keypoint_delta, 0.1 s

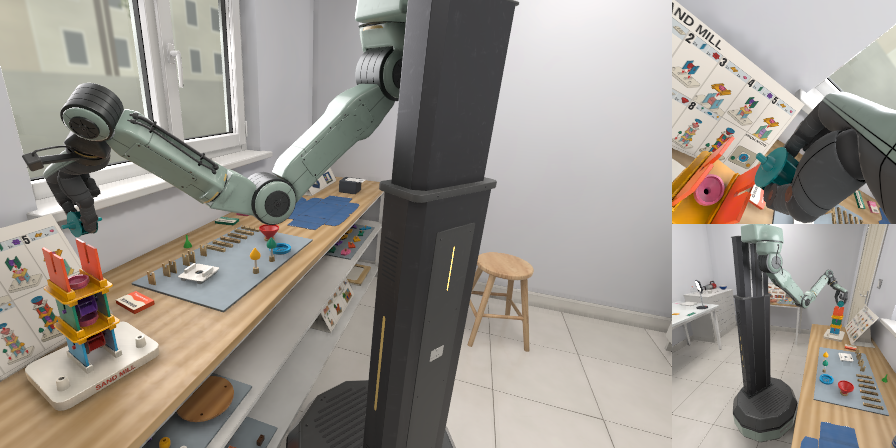R -501 266 687, -1 99 16, -85 -10 52, 15, tips 20 31 148, 21 76 150, 8 54 76, -13 51 67. Base. Camera 595, 1 35 94, 100 -4 0

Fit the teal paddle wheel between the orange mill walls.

R489508468493499508519502494t501512497i502488497m500500500r500500500 B500500500
